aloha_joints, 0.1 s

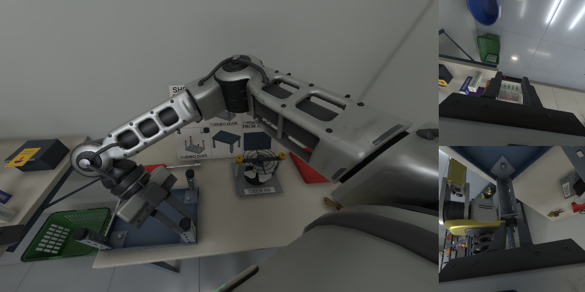R joints 92 -2 -107 89 -53 102 51, 245 -7 149, -56 -44 -70, 62 -79 0, 23. L joints 109 75 -114 139 70 -99 131, 322 341 174, 16 39 -91, -93 37 0, 42. Torso joints 484. Base. Head -26 46. Camera 112 -35 498, 63 -30 -72, -44 -90 0
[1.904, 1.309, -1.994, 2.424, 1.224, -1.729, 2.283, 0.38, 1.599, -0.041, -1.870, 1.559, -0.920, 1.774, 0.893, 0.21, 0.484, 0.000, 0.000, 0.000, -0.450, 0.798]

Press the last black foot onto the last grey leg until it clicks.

[1.905, 1.309, -1.993, 2.424, 1.226, -1.731, 2.283, 0.38, 1.605, -0.031, -1.867, 1.573, -0.922, 1.769, 0.897, 0.12, 0.484, 0.000, 0.000, 0.000, -0.452, 0.796]
